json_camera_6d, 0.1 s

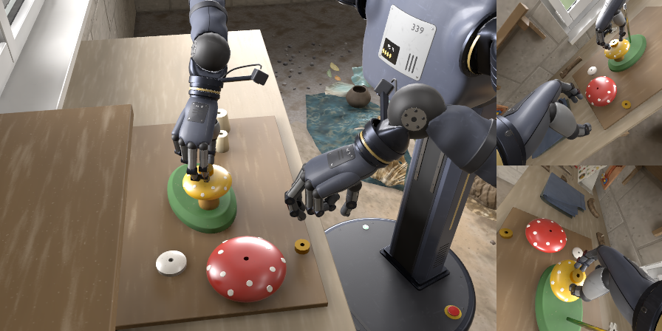R -83 4 1020, 1 77 64, -28 62 -73, 34, tips 15 22 124, 24 71 125, 6 71 125, -10 40 66, -21 39 59. L 119 69 820, 1 77 64, 100 0 -1, 54, tips 15 -12 124, 23 -81 125, 6 -81 126, -10 -40 66, -21 -39 59. Base. Camera 793, -1 -77 -64
{"right": {"position": [-0.083, 0.004, 1.020], "rotation": [0.960, 0.171, -0.220, -0.278, 0.621, -0.733], "gripper": 0.034, "thumb": [0.015, 0.022, 0.124], "index": [0.024, 0.071, 0.125], "middle": [0.006, 0.071, 0.125], "ring": [-0.010, 0.040, 0.066], "little": [-0.021, 0.039, 0.059]}, "left": {"position": [0.119, 0.069, 0.820], "rotation": [0.009, -0.642, 0.767, 1.000, -0.002, -0.014], "gripper": 0.054, "thumb": [0.015, -0.012, 0.124], "index": [0.023, -0.081, 0.125], "middle": [0.006, -0.081, 0.126], "ring": [-0.010, -0.040, 0.066], "little": [-0.021, -0.039, 0.059]}, "base": [0.000, 0.000, 0.000]}

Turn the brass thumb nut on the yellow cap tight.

{"right": {"position": [-0.084, 0.005, 1.019], "rotation": [1.000, 0.000, -0.015, -0.012, 0.644, -0.765], "gripper": 0.033, "thumb": [0.014, 0.023, 0.124], "index": [0.024, 0.071, 0.125], "middle": [0.006, 0.070, 0.125], "ring": [-0.010, 0.040, 0.066], "little": [-0.021, 0.039, 0.059]}, "left": {"position": [0.118, 0.069, 0.820], "rotation": [0.009, -0.642, 0.767, 1.000, -0.003, -0.014], "gripper": 0.055, "thumb": [0.015, -0.012, 0.124], "index": [0.023, -0.082, 0.125], "middle": [0.006, -0.082, 0.125], "ring": [-0.010, -0.041, 0.065], "little": [-0.022, -0.039, 0.059]}, "base": [0.000, 0.000, 0.000]}
